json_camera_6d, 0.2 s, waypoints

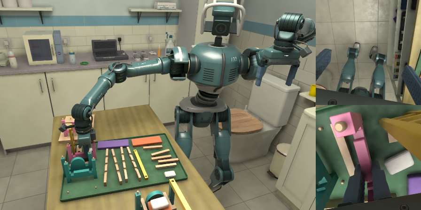R -311 214 987, -3 89 45, -26 -45 86, 13. L 428 -84 830, -4 89 45, -99 2 -11, 110. Base. Camera 691, 4 -89 -45
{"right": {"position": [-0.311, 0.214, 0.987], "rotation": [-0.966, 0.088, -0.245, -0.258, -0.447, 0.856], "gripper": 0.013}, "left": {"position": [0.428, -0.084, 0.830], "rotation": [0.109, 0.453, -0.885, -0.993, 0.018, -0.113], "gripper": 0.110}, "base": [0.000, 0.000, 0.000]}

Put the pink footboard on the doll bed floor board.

{"right": {"position": [-0.311, 0.209, 0.984], "rotation": [-0.965, 0.087, -0.246, -0.259, -0.447, 0.856], "gripper": 0.000}, "left": {"position": [0.428, -0.084, 0.830], "rotation": [0.109, 0.453, -0.885, -0.993, 0.018, -0.113], "gripper": 0.110}, "base": [0.000, 0.000, 0.000]}
